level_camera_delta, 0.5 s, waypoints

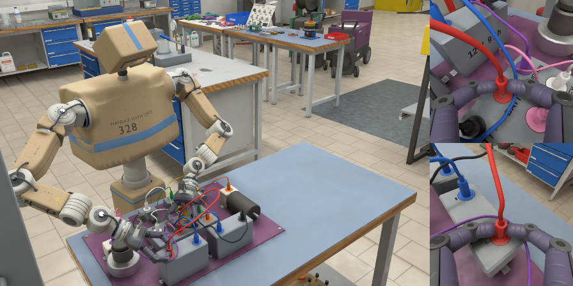R -162 801 898, 87 50 -7, -8 -2 -100, 9, tips 0 -14 129, 0 12 130. L -158 843 1067, -21 52 -83, -97 2 25, 9, tips 0 13 130, 0 -12 131. Base. Camera 906, -2 44 90, 100 4 0

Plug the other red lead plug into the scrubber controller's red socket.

R501502500500500501491t500523482i500467469 L499476495499500500491t500476480i500536466 B500500500
